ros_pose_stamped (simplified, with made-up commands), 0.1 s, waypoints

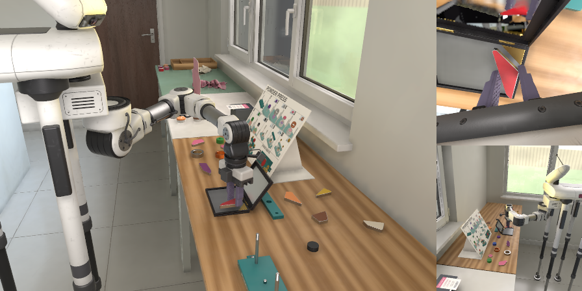R 581 -118 40, -1 1 -100, 28 -96 -1, 30. Base. Camera 205 -1015 617, 31 87 -38, 94 -34 0
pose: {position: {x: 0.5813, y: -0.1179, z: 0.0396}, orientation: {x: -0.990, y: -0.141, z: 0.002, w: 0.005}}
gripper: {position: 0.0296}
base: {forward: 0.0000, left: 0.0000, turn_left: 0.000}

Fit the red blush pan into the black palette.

pose: {position: {x: 0.5809, y: -0.1192, z: 0.0362}, orientation: {x: -0.990, y: -0.140, z: 0.003, w: 0.005}}
gripper: {position: 0.0238}
base: {forward: 0.0005, left: 0.0003, turn_left: 0.000}
